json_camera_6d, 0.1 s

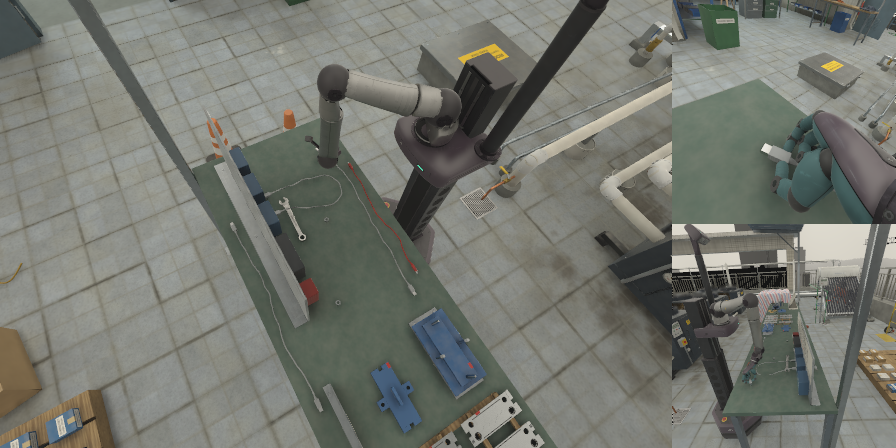R -62 -314 1489, -40 14 91, 55 -76 36, 4, tips 18 33 106, 18 60 107, 6 44 65, -10 40 58, -21 40 52. Base. Camera 1227, 5 -43 -90
{"arm": {"position": [-0.062, -0.314, 1.489], "rotation": [-0.736, -0.637, -0.228, 0.546, -0.759, 0.356], "gripper": 0.004, "thumb": [0.018, 0.033, 0.106], "index": [0.018, 0.060, 0.107], "middle": [0.006, 0.044, 0.065], "ring": [-0.010, 0.040, 0.058], "little": [-0.021, 0.040, 0.052]}, "base": [0.000, 0.000, 0.000]}

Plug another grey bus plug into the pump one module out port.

{"arm": {"position": [-0.062, -0.316, 1.486], "rotation": [-0.737, -0.636, -0.228, 0.546, -0.759, 0.355], "gripper": 0.000, "thumb": [0.018, 0.040, 0.102], "index": [0.019, 0.052, 0.104], "middle": [0.006, 0.044, 0.063], "ring": [-0.010, 0.041, 0.057], "little": [-0.021, 0.040, 0.052]}, "base": [0.000, 0.000, 0.000]}
